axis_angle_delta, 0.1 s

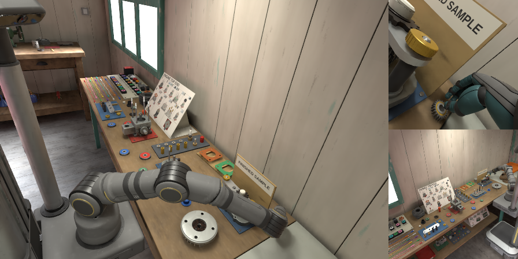R 614 -262 36, 22 13 -97, 93 27 25, 4, tips 13 33 104, 20 49 106, 5 51 105. Base. Camera 30 -537 726, 49 71 -51, 85 -52 8

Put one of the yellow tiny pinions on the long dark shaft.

position: -0.1 0.0 0.1; rotation: -0.55 0.83 0.00 7.0; gripper: 4.1; thumb: 0.0 -2.1 0.0; index: 0.0 1.7 -0.1; middle: 0.0 1.6 0.0
